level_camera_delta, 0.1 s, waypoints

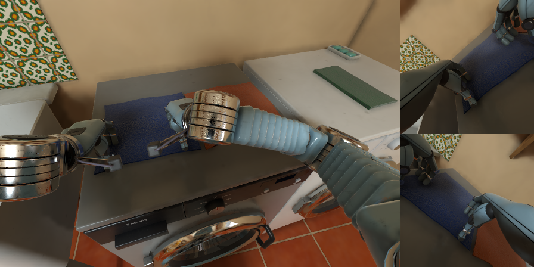R -55 360 342, -1 100 0, -36 0 93, 67, tips 16 47 128, 25 131 127, 6 131 127, -11 132 122, -27 134 106. L -232 373 288, 1 100 0, 22 0 -97, 67, tips 16 -47 128, 25 -131 128, 7 -131 127, -11 -132 122, -27 -134 106. Camera 392, 0 72 69, 100 0 0

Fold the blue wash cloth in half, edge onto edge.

R500508500500500499501t500499500i500500500m500500500r500500500l500500500 L498504499499499500501t500500500i500500500m500500500r500500500l500499500
